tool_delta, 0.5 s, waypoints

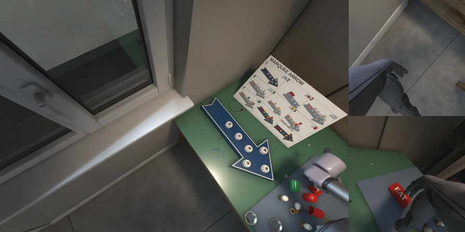R 673 843 8, -1 100 0, 83 1 -56, 68, tips 15 6 125, 24 88 126, 5 88 125, -11 40 66, -27 38 59. L -159 1073 -440, 30 61 -73, 20 -79 -58, 96, tips 15 12 123, 26 -105 124, 5 -106 125, -16 -106 122, -40 -102 103. Base. Camera 1733, 0 93 36, 100 0 0

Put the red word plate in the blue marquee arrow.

R503566532499500539499t500500500i500500500m500500500r500500499l500500500 L500500500500500500500t500500500i500500500m500500500 B500500500
